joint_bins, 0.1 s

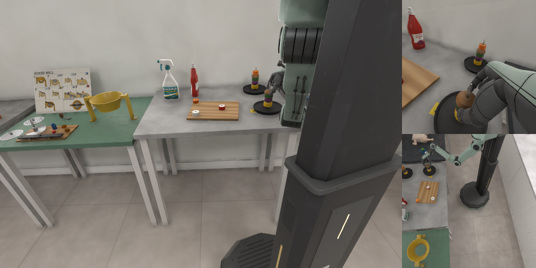R joints 42 29 95 33 -93 -5, 627 -289 123, 12 39 -91, 95 -30 0, 31, tips 22 22 148, 20 90 149, 8 54 76, -13 52 67. Torso joints 665. Base. Camera -408 429 620, 81 -21 -54, -30 -95 -7

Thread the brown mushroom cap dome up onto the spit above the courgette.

128 128 128 128 128 128 71 128 126 128 128 129 128 128 128 128 128 128 128 128 128 128 128
